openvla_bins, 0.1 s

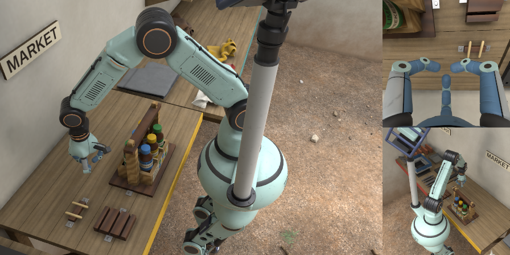R -359 132 1104, -4 71 71, -75 45 -49, 20, tips 0 -21 131, 15 8 131, -15 9 131. Base. Camera 1041, 8 -72 -69

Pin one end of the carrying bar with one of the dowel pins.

124 138 129 127 121 123 41 128 128 128 128 128 128 128 128 128 128 128 128
